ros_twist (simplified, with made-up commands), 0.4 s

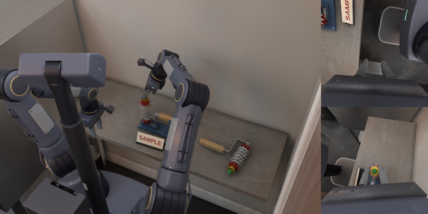R 512 132 198, -15 48 -87, 96 29 0, 24. L 276 233 152, 0 0 -100, -100 -8 0, 38. Base. Camera -430 -478 1192, 63 36 -69, 46 -89 -4

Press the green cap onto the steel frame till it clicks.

right_twist: {linear: {x: -0.001, y: 0.002, z: 0.019}, angular: {x: -0.57, y: -0.18, z: 0.01}}
right_gripper: {position: 0.024}
left_twist: {linear: {x: 0.000, y: 0.000, z: 0.000}, angular: {x: 0.00, y: 0.00, z: 0.00}}
left_gripper: {position: 0.038}
cmd_vel: {linear: {x: 0.000, y: 0.000}, angular: {z: 0.000}}
